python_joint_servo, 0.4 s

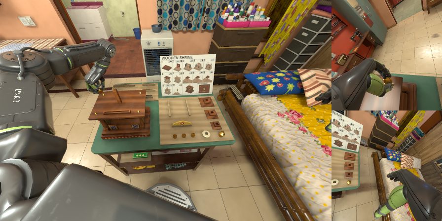R joints 102 73 -66 124 -102 101 -119, 410 -320 1182, 0 0 -100, 96 -26 0, 96, tips 15 -12 123, 21 106 124, 4 106 125, -13 107 122, -28 104 102. L joints 102 53 -116 61 86 -114 151, 453 524 1003, -2 2 -100, 84 -54 -3, 15, tips 15 -31 124, 23 -59 125, 6 -63 125, -11 -43 56, -22 -42 51. Torso joints 452. Base. Head 18 50. Camera 96 24 1417, 61 20 -77, 31 -95 0
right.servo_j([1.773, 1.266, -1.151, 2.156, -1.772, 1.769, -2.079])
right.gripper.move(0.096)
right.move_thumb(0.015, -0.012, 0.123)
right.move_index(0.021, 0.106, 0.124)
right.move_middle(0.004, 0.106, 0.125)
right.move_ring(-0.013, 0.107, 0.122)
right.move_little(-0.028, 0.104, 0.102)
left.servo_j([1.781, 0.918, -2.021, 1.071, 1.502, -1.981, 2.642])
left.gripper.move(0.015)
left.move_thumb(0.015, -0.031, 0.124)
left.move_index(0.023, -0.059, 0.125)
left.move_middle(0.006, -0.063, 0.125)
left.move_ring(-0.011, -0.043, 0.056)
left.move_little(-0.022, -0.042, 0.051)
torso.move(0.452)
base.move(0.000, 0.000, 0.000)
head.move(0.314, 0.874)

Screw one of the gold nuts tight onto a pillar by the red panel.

left.servo_j([1.782, 0.916, -2.020, 1.070, 1.502, -1.983, 2.643])
left.gripper.move(0.000)
left.move_thumb(0.015, -0.049, 0.118)
left.move_index(0.022, -0.054, 0.123)
left.move_middle(0.005, -0.051, 0.120)
left.move_little(-0.021, -0.041, 0.051)
